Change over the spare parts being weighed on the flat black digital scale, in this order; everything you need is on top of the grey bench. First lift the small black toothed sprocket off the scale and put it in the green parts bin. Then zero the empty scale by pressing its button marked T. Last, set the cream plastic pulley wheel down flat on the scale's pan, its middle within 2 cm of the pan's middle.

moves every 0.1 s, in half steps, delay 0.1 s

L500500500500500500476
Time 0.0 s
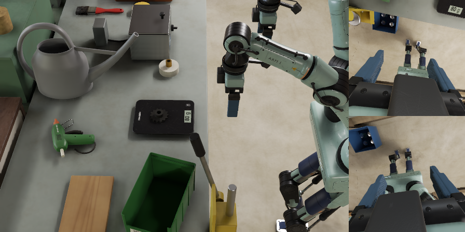C547 R570744564500600500503500600094e631711597 L538744493500600500503500600094e603720483

L493506507501502503500
L482516517501504506500
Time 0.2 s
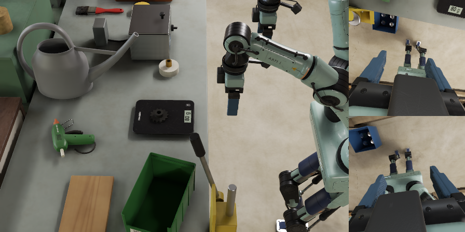C547 R570744564500600500503500600094e631711597 L538744493500600500503500600070e603720483

L466532533500506510500
L450548549500508514500
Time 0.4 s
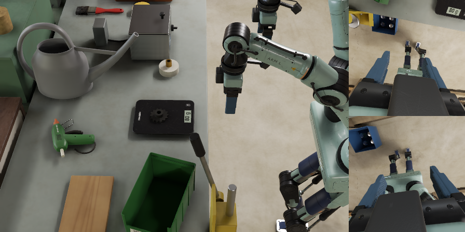C547 R570744563500600500503500600094e631711597 L535746495497600501505500600070e603720484

L437560561501510520500
L427570569502512523500
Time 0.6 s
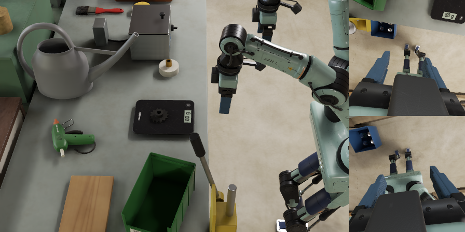C547 R570744564500600500503500600094e631711597 L532750499494600500507500600070e603720484

L421574574502514526500
L419576578504514527500
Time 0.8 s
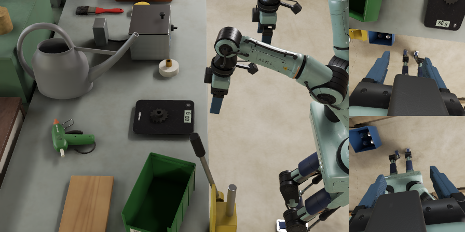C547 R570744564500600500503500600094e631711597 L523757506485599501512500599070e601721487

L419574581504516527500
L419574581507514526500
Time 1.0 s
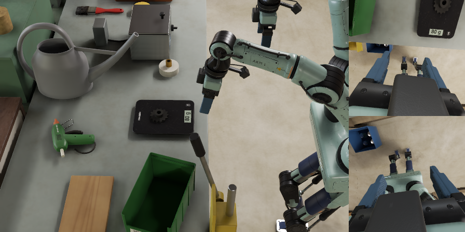C547 R570744564500600500503500600094e631711597 L516764513478597503516500599070e599722489

L419574581507514526500
L419576578507514526500
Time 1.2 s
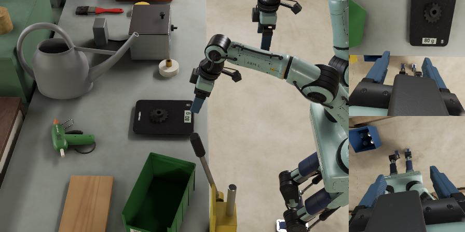C547 R570744564500600500503500600094e631711597 L510770520471596506520500598070e596725492

L419574578507514526500
L419574578507514526500
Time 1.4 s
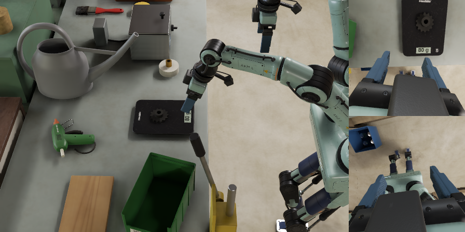C547 R570744564500600500503500600094e631711597 L503777527464593509524500597070e593728494

L424574574506514523500
L430572564507512519500
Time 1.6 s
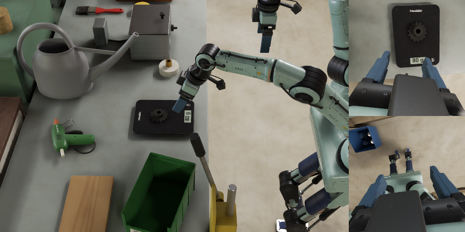C547 R570744564500600500503500600094e631711597 L496783533458590512528500596070e590732498

L439568551504510515500
L447560539504506512500
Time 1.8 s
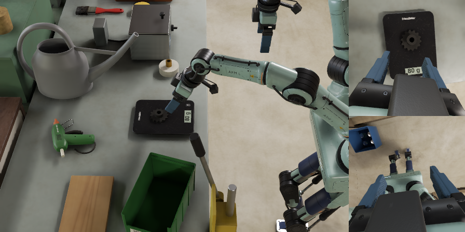C547 R570744564500600500503500600094e631711597 L491789538455588515531500595070e586737500

L459552528
L470542516502502504500
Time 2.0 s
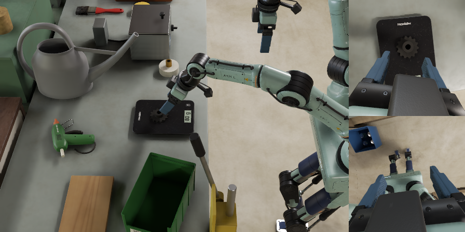C547 R569744564500600500503500600094e631711597 L487793541453587516532500595070e585739502

L483528508
L491514503
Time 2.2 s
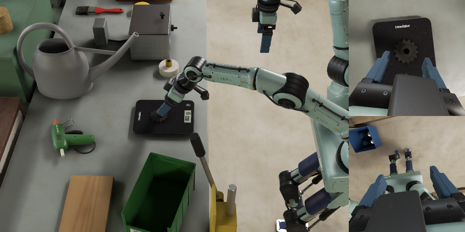C547 R569744564500600500503500600094e631711597 L485797542452586517533500594070e582743503

hold
hold
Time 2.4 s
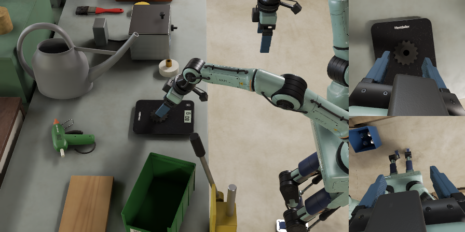C547 R569744564500600500503500600094e631711597 L484798542452586517533500594070e582744503

L498502499
L493512503
L485524504
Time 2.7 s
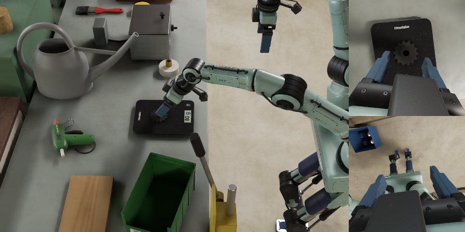C547 R570744564500600500503500600094e631711597 L484798542452586517533500594070e581744504

L480536508
L476540508
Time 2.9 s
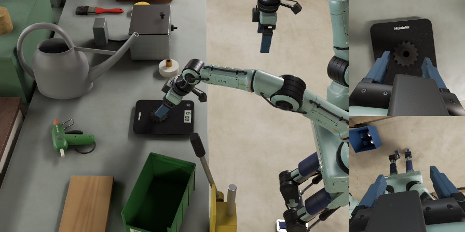C547 R570744564500600500503500600094e631711597 L483799543452586517533500594070e581746504

L480536508
L484528506
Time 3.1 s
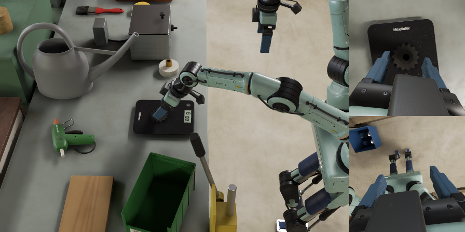C547 R570744564500600500503500600094e631711597 L481803543453586517533500594070e579749505

L491518503
hold
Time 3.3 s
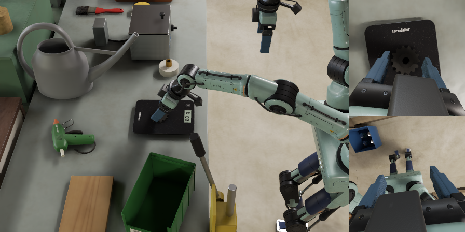C547 R570744564500600500503500600094e631711597 L480806544452586517533500594070e577753507

L497504501
hold
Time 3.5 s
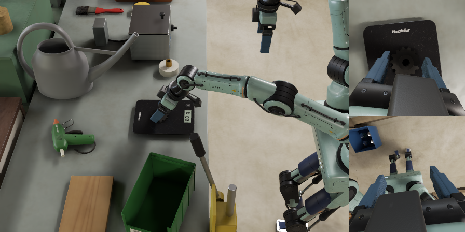C547 R570744564500600500503500600094e631711597 L479807544452586517533500594070e577754507

L500500500500500500460
L500500500500500500460
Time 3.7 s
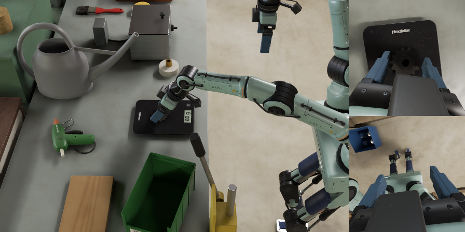C547 R570744564500600500503500600094e631711597 L479807544452586517533500594070e577754507

L500500500500500500460
L500500500500500500469
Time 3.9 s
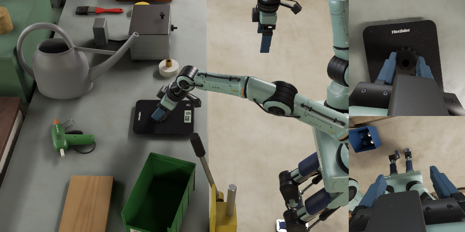C547 R570744564500600500503500600094e631711597 L479807544452586517533500594031e577754507

hold
hold
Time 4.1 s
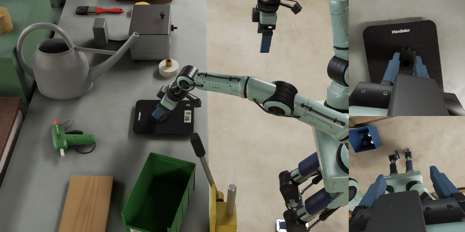C547 R570744564500600500503500600094e631711597 L479807544452586517533500594031e577754507

hold
hold
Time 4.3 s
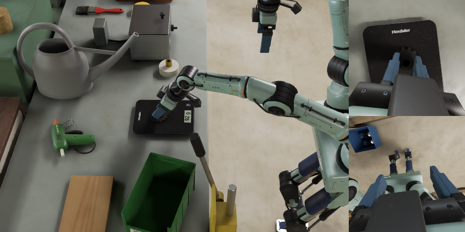C547 R570744564500600500503500600094e631711597 L479807544452586517533500594031e577754507

L509484497
L518466491
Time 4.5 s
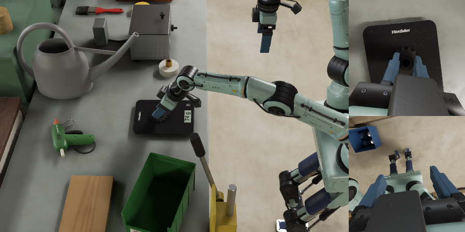C547 R570744564500600500503500600094e631711597 L479807544452586517533500594031e577754507

L528440473500498500500
L531428454500496500500
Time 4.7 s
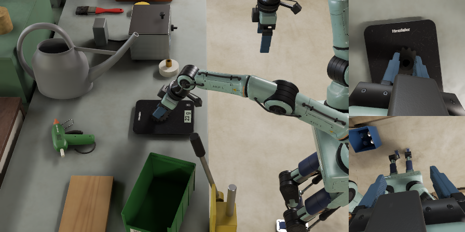C547 R569744564500600500503500600094e631711597 L481804543452586517533500594031e579748505

L527424424500492500500
L518430401500490500500
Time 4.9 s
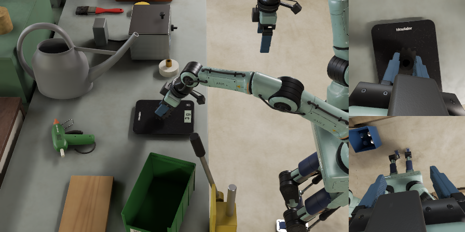C547 R570744564500600500503500600094e631711597 L483799540452586516532500595031e581745503

L511438384500488500500
L505444378500488500500
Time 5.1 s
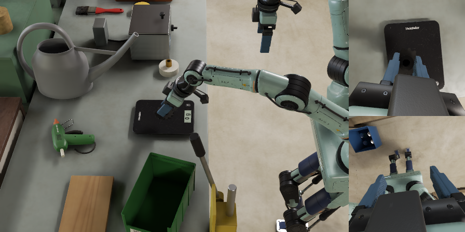C547 R570744564500600500503500600094e631711597 L485792532451586515529500596031e584739498

L502448376500486500500
L502448376500486500500
